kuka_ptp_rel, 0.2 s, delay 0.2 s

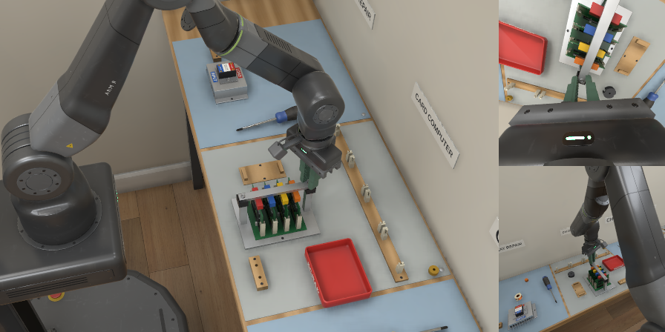R joints -2 44 87 0 48 157, 563 -47 110, 0 0 -100, -42 91 0, 14. Torso joints 486. Base. Camera 255 -790 1121, 15 62 -77, 97 -24 0

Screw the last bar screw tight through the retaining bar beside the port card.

PTP_REL {A1 0.00, A2 0.10, A3 -0.03, A4 -0.05, A5 -0.11, A6 -24.02}
